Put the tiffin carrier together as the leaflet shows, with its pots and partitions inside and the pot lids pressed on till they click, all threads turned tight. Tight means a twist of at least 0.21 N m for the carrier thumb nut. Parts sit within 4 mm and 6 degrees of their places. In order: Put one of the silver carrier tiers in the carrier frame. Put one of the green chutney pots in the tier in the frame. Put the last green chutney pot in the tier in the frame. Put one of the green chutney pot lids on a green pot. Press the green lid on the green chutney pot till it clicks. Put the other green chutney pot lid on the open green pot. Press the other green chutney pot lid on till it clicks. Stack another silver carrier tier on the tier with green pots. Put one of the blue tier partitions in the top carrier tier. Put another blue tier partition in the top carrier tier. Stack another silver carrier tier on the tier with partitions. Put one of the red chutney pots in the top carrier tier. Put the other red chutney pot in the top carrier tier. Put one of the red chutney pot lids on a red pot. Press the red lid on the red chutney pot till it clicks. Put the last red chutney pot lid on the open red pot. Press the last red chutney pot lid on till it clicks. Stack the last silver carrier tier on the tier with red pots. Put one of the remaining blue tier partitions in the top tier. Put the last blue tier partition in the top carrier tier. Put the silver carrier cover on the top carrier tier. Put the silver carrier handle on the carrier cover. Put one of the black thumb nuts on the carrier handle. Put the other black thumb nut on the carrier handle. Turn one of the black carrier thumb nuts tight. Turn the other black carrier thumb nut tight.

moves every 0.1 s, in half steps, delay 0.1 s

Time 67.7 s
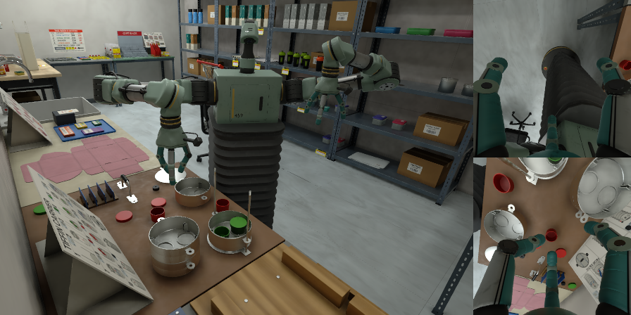C526 R448608444500600500417500444054t500479647i555532647m481510646e390555488 L586577511500600500457500410142t500582647i571459647m429459647e648541534

R359542526500538502500
R359544526500536502500
R361542526500536502500
R361542526500536500500
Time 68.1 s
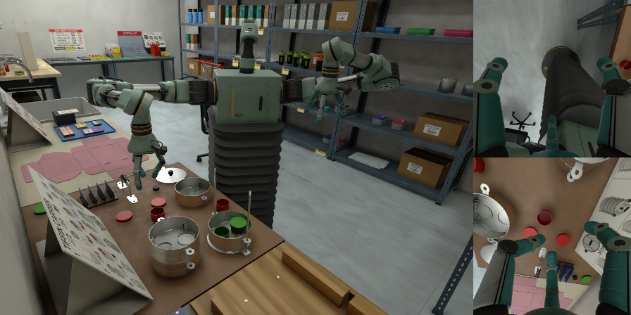C526 R425616448500600500407500463054t500479647i555532647m481510646e378561504 L585577511500600500457500410142t500582647i571459647m429459647e648541534

R361542528500538500500
R359544528500538500500
R361544526500536502500
R361542526500536502500
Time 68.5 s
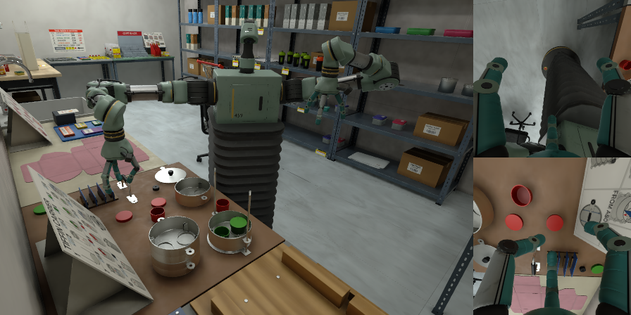C526 R402623452501600500401501483054t500479647i555532647m481510646e372566518 L585577511500600500457500410142t500582647i571459647m429459647e648541534

R361542526500536502500
R361542526500538502500
R361542528500538500500
R361542526500538502500
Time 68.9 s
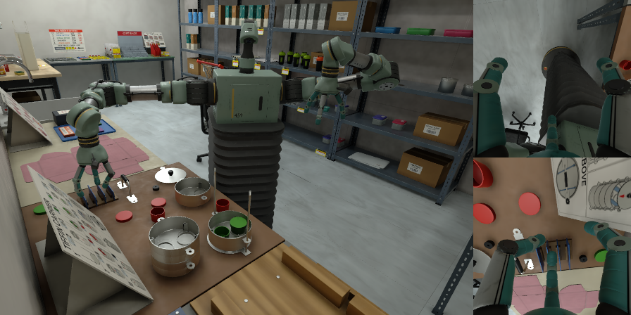C526 R380630456500600500400500503054t500479647i555532647m481510646e370568527 L585577511500600500457500410142t500582647i571459647m429459647e648541534

R361540526500536502500
R361542526500536502500
R361540526500536502500
R363540526500536502500
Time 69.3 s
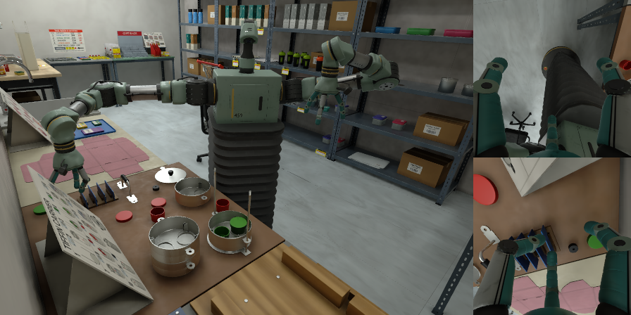C526 R357638460501600500403500524054t500479647i555532647m481510646e370568528 L585577511500600500457500410142t500582647i571459647m429459647e648541534

R369538525500536502500
R384534522498532502500
R422522517498522502500
R460508509
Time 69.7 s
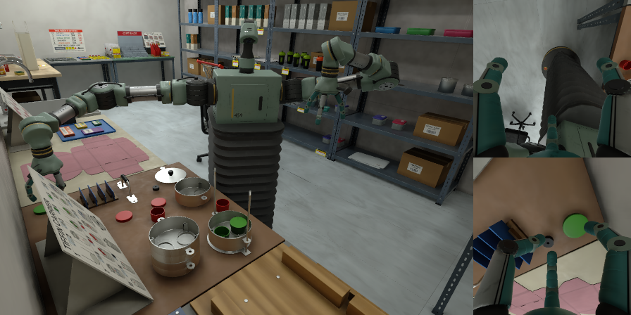C526 R336645463501600500410501543054t500479647i555532647m481510646e371569521 L585577511500600500457500410142t500582647i571459647m429459647e648541534

hold
hold
hold
R502496502
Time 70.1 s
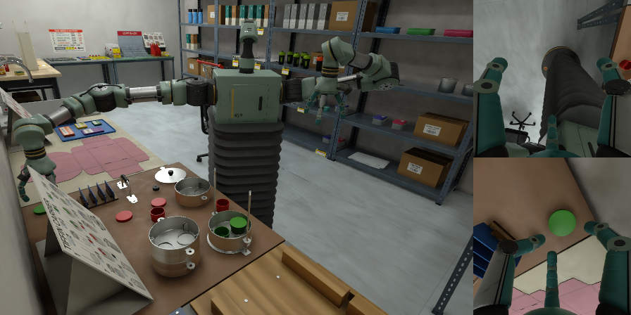C526 R333645464500600500411500545054t500479647i555532647m481510646e371570521 L585577511500600500457500410142t500582647i571459647m429459647e648541534

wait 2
R504498503
hold
R506496503
R504496503
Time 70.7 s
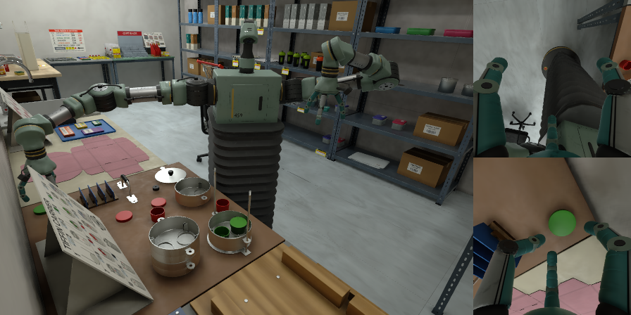C526 R333646464500600500411500545054t500479647i555532647m481510646e371570521 L585577511500600500457500410142t500582647i571459647m429459647e648541534

hold
hold
Ri503502500m504498500
hold
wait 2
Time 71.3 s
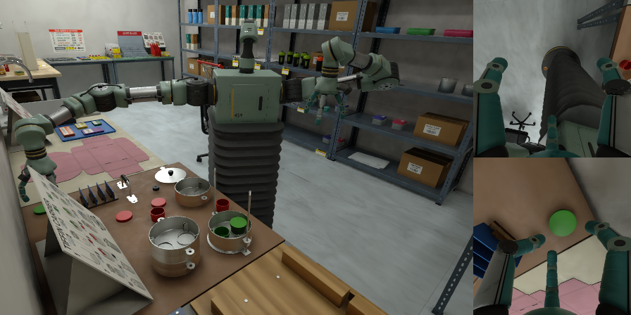C526 R333646464500600500411500545054t500479647i557533647m484509646e371569521 L585577511500600500457500410142t500582647i571459647m429459647e648541534

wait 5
R502500502
R502504502
R502508502
R502510502
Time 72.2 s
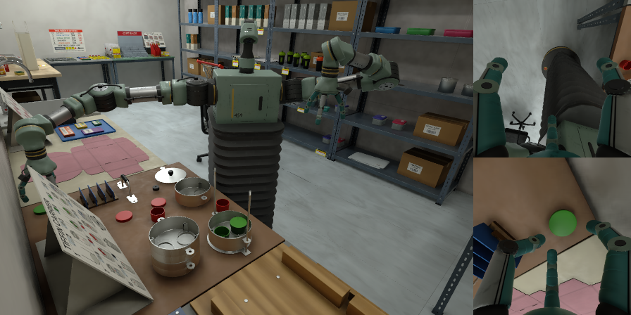C526 R333646464500600500411500545054t500479647i558533647m485508646e372570521 L585577511500600500457500410142t500582647i571459647m429459647e648541534

R500520498
R499530494
R499540494
R501544496
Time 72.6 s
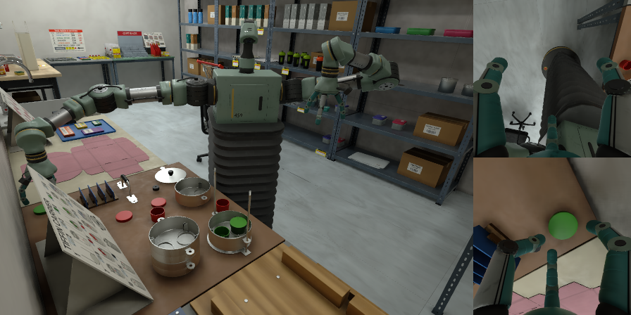C526 R333650463500600500411500545054t500479647i558533647m485508646e373571517 L585577511500600500457500410142t500582647i571459647m429459647e648541534

R502538500
R502530502
hold
hold
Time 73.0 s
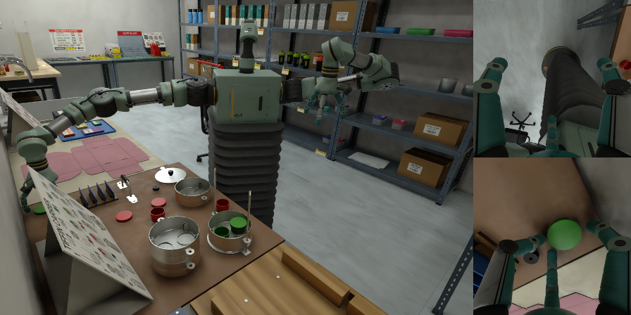C526 R332657463500600500411500545054t500479647i558533647m485508646e374573515 L585577511500600500457500410142t500582647i571459647m429459647e648541534

hold
hold
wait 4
Rt500504500i493496501m503498500
hold
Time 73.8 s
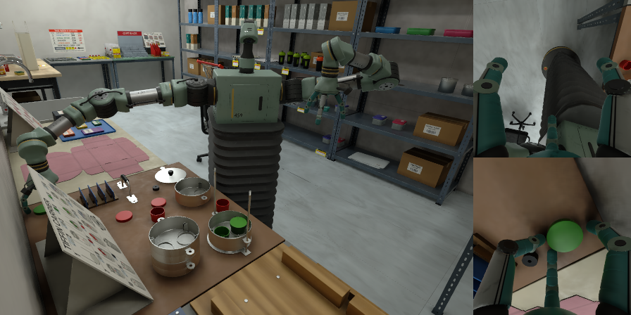C526 R332658463500600500411500545052t500480647i557533647m486508646e374573515 L585577511500600500457500410142t500582647i571459647m429459647e648541534

Ri493496501
Ri494497500
R504496503i493496500
hold
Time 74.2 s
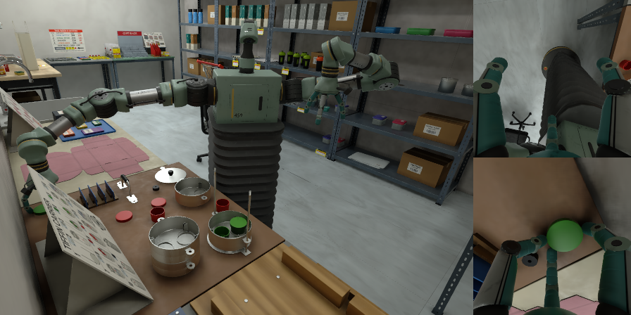C526 R332658463500600500411500545044t500482647i550529648m487507647e374573515 L585577511500600500457500410142t500582647i571459647m429459647e648541534

Rm502500500
Rt500502499m503501500
Rm504501500
Rt500503499m505501499
hold
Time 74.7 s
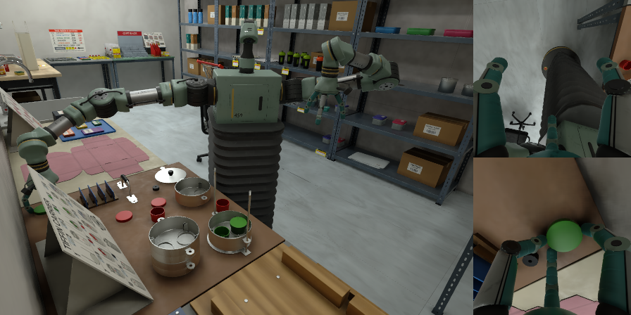C526 R333657463500600500411500545043t500483647i550529647m488507647e374573515 L585577511500600500457500410142t500582647i571459647m429459647e648541534

hold
R502472502500502500500
R504446501500506500500
R510406500500514500500
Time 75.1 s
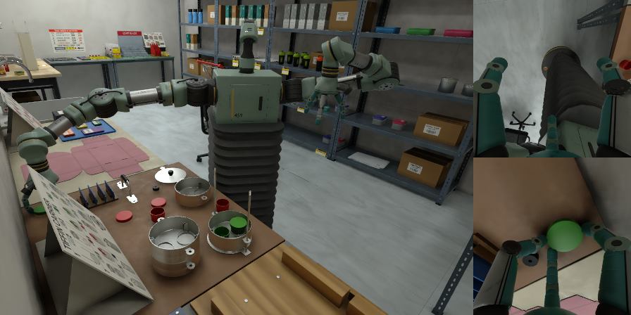C526 R333656463500600500411500545043t500483646i551529647m488507647e373572516 L585577511500600500457500410142t500582647i571459647m429459647e648541534

R523384498500520500500
R550378493500524500500
R580390486500526500500
R610420477500526500500
